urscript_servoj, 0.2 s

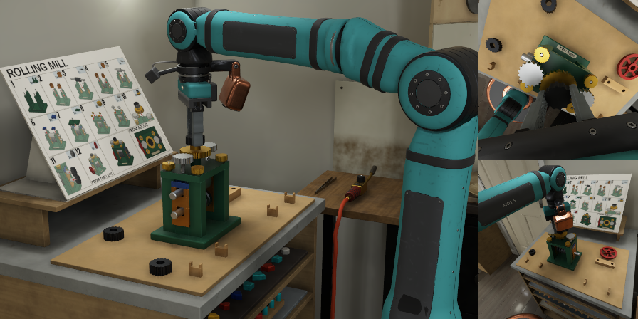R joints 21 -9 97 0 91 123, 531 -182 218, 0 0 -100, 58 -81 0, 37. Camera -54 1172 576, 33 -91 -27, -94 -34 0
servoj([0.3709, -0.1530, 1.6992, 0.0023, 1.5921, 2.1470])
rq_move(170)

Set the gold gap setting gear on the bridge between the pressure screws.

servoj([0.3711, -0.1533, 1.7022, 0.0027, 1.5901, 2.1467])
rq_move(193)
